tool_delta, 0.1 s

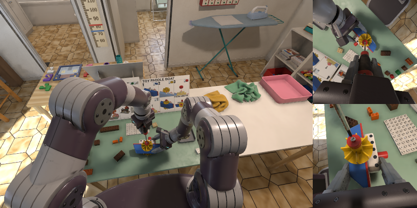R -13 830 370, -67 74 0, -1 -1 100, 69. L -58 620 362, 0 100 1, -78 0 -62, 30. Base. Camera 900, 0 77 64, 100 0 0

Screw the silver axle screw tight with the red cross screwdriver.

R500500500500500500490 L501501500499501443491 B500500500
